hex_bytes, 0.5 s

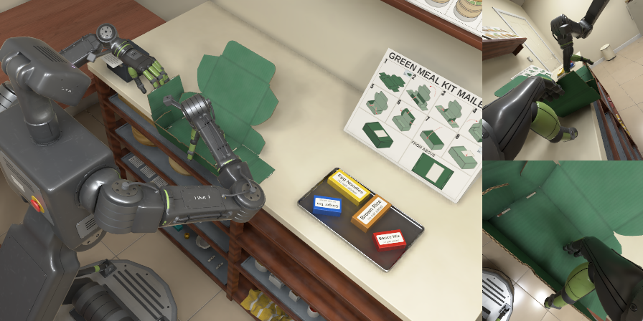R -70 1198 1060, -16 95 -26, 51 30 81, 96, tips 15 -9 123, 21 106 124, 4 107 125, -12 107 121, -28 104 102. L -240 1143 1268, 41 86 -31, -69 52 51, 71, tips 15 -5 124, 21 -91 126, 4 -91 125, -12 -91 121, -28 -95 107. Base. Camera 2084, 3 76 65, 100 -5 0

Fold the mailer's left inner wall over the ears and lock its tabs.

80080080080080080000080D7FE8088008008008008008008008008008008008008286B583384682082E83F8077587F17FF8717FB7FF84E7F980083C80080186F812800800800
